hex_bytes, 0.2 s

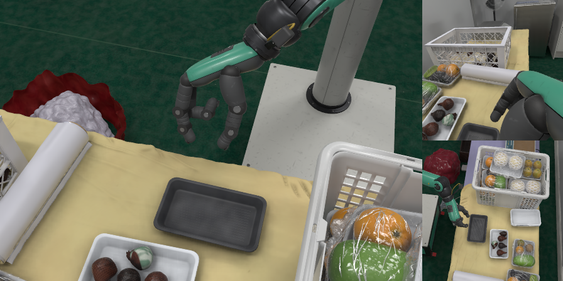R -10 585 449, -9 82 -57, -96 8 27, 23, tips 22 26 153, 23 85 153, 8 54 91. Camera 750, 0 80 60, 100 0 0

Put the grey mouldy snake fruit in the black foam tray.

87B8E19208A6896703BBE7FA7B980D7F3866813800800813
